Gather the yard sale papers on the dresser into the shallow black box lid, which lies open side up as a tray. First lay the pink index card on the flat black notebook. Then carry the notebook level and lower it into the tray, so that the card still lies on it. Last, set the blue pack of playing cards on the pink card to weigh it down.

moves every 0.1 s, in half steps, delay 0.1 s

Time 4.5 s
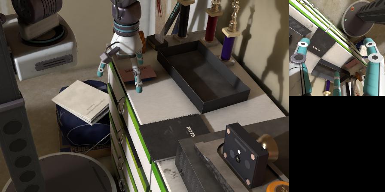C541 R491637429500600500452500588119t500431623i559534623m441534623e455543455

hold
R502504517500502500500
R506512542500504500500
R511520568500506500500
R515526586500506500500
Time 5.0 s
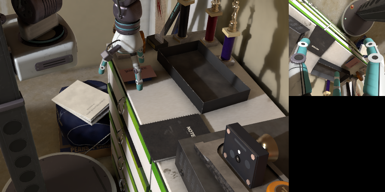C541 R492638435500600500454500589119t500431623i559534623m441534623e456543457

R517528598500506500500
R515528599
R515528599500504500500
R517530598
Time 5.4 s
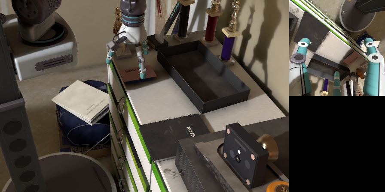C541 R495644455500600500457500590119t500431623i559534623m441534623e459543464

R517530598500502500500
R515530596500502500500
R512534597500504500500
R511540596500506500500
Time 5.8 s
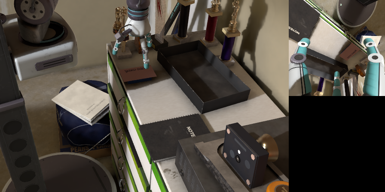C541 R498651476500600500459500591119t500431623i559534623m441534623e466546474

R509546592500506500500
R507552588500506500500
R502558584501506498500
R498564579501508498500
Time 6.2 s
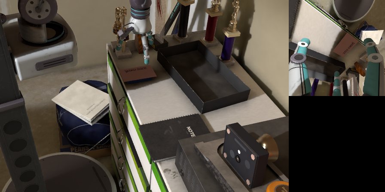C541 R500661495499600500463500593119t500431623i559534623m441534623e473552487

R495570574501510498500
R493572570501510498500
R494574555501508498500
R496576535
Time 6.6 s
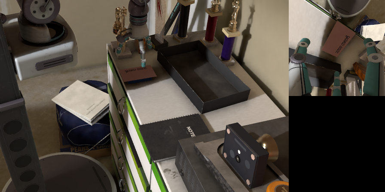C541 R498676511500600500470500595119t500431623i559534623m441534623e480563501

R498568516500502500500
R500552503
R501530498
R500512497
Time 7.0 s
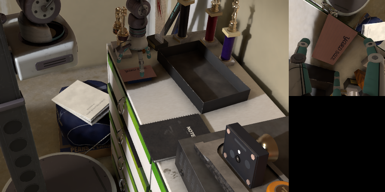C541 R498689514499600500471500596119t500431623i559534623m441534623e485576508

hold
hold
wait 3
R501498496
hold
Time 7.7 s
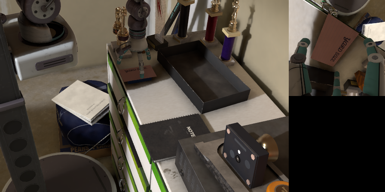C541 R498690514500600500471500596119t500431623i559534623m441534623e485577508

hold
R500500497
R500508497
R498516496501500498500
R498524496
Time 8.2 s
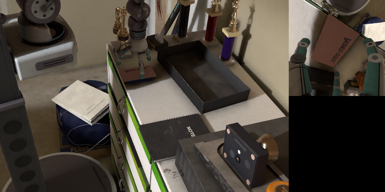C541 R498691514500600500471500596119t500431623i559534623m441534623e486578508

R498526499
R498524499
R500518497
hold
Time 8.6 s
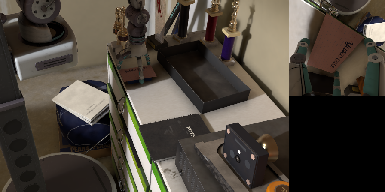C541 R498697514500600500471500596119t500431623i559534623m441534623e487582509

hold
hold
Rt500511500i491495500m509495500
Rt500502501i498499501m502499501
Rt500501500i498499500m502499500
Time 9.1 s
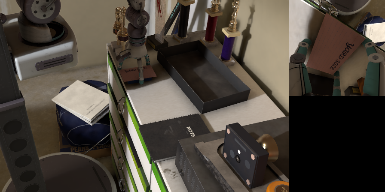C541 R498697514500600500471500596113t500437624i555532624m445532624e488583509

Rt500502499i498499499m502499499
Rt500503499i498499499m502499499
Rt500503499i497498499m503498499
Rt500504500i497498500m503498500
Rt500500501i499499500m501499500
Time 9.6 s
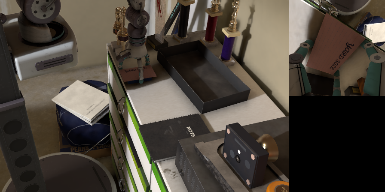C541 R498697514500600500471500596107t500439623i552530623m448530623e488583509

Rt500500501i499499500m501499500
Ri498499500m502499500
hold
Rt500502499i499500500m501500500
Ri499499500m502499500
hold
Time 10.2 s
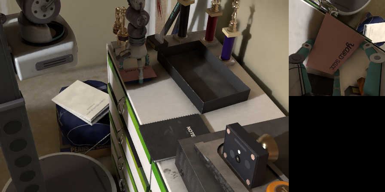C541 R498697514500600500471500596103t500440624i550529623m450529623e488583509

Rt500501500i498499500
R500488497500502500500m502499500
R501466496500506500500
R503442490500512500500
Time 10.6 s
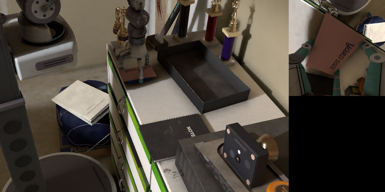C541 R498696514500600500472500596101t500441623i548528623m452528623e488583509

R504426481500522500500
R511432468500536500500m500500501
R518452456500552500500
R522474447499560502500
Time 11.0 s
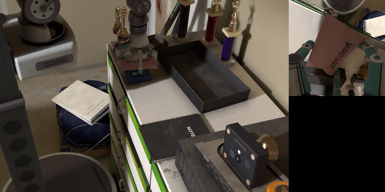C541 R499683511501600500488500599100t500441623i548528623m452528623e484571503

R524490445499562502500
R524498445500560500500
R522500444500560500500
R522500444500562500500
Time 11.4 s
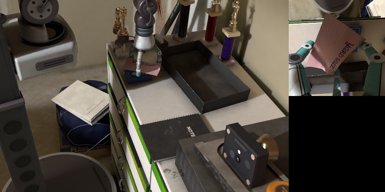C541 R504679499500600500532500595100t500441623i548528623m452528624e486568494

R522500444500562500500
R524500445500560500500
R524498445500560500500
R522498444500562500500
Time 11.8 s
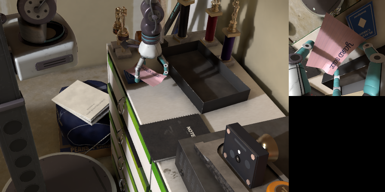C541 R509680488500600500570500571100t500441623i548528623m452528624e489569485

R523500442501562498500
R523500442501560498500
R523500442500560500500
R523500442500562500500
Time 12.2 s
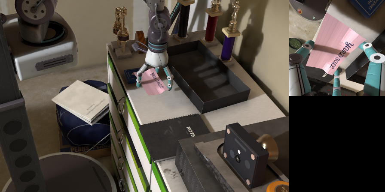C541 R514679476500600500595500533100t500441623i548528623m452528624e490570476

R524500441500562500500
R524500441500560500500
R524500441500560500500
R524498441500562497500
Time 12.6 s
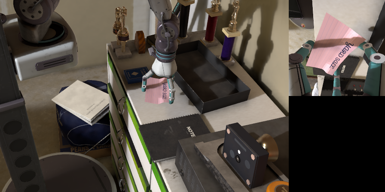C541 R519680463499600500599501488100t500441623i548528623m452528624e492573467

R524498441500562497500
R526500439500560500500
R525500436500560500500
R525500436500560500500
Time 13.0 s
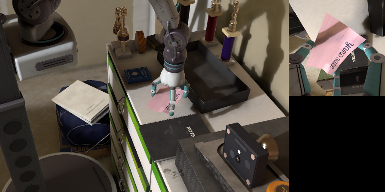C541 R525679450500600500584500445100t500441623i548528623m452528624e492576459

R526498439500560500500
R524500445498556499500
R518500453498544499500
R511500468498528499500
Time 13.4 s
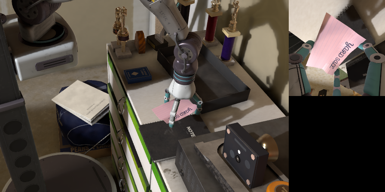C541 R530680437499600500552501415100t500441623i548528623m452528624e493582452

R504498488498512499500
hold
hold
R500500500500500500500
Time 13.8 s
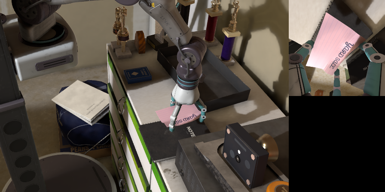C541 R532679433500600500541500409100t500441623i548528623m452528624e493584450

R500500500
hold
R501508496500502500500
R501524486500508500500
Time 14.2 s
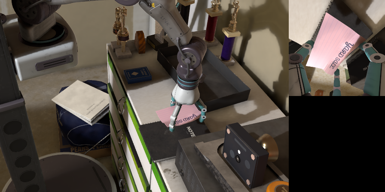C541 R532680433500600500541500409100t500441623i548528623m452528624e493584450

R501540478500514500500
R504550475498514499500
R503548480498512499500
R501540488
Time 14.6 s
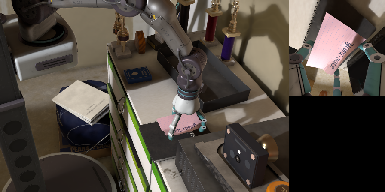C541 R533687429500600500533500406100t500441623i548528623m452528624e494591447

R500530497
R499522502
R499512502
hold
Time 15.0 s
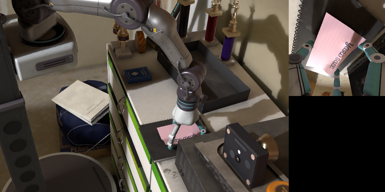C541 R533694428500600500530500405100t500441623i548528623m452528624e495598446

R500500500
hold
R499500502500500500500
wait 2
R498498503
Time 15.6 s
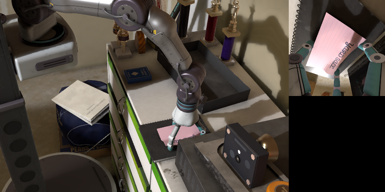C541 R533695428500600500530500405100t500441623i548528623m452528624e495599446

hold
hold
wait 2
Rt500499500
Rt500498500i502501500m498501500
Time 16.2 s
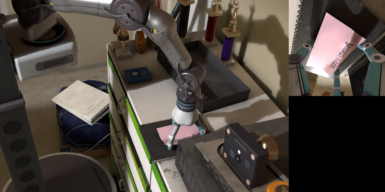C541 R533695428500600500530500405100t500441623i548528623m452528624e495598446

Rt500496500i504502500m496502500
Rt500491500i510506500m491505500
Rt500493500
hold
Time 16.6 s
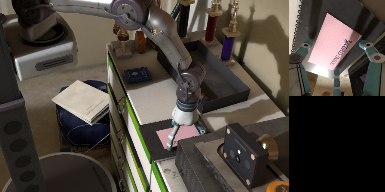C541 R533695428500600500530500405111t500436623i553531623m447530624e495598446

Rm498501499
Rt500501500
hold
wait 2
R499502502
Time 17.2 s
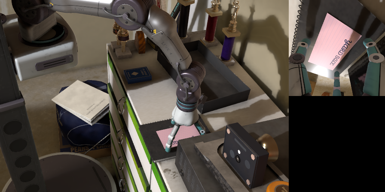C541 R533695428500600500530500405119t500433623i559534623m442534623e495598446

R496508505
R496510505
R498506503
R499506502
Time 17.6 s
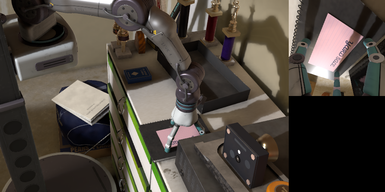C541 R532696429500600500530500405119t500433623i559534623m442534623e495599446

hold
R498504503500498500500m500500501
R494504505500490500500i499499501
R490504507500482500500
R486506509500476500500
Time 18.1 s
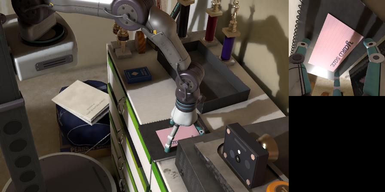C541 R532696429500600500533500406119t500433623i559534623m441534623e495598446

R483504512500474500500
R484504511500476500500
R488504509500482500500
hold
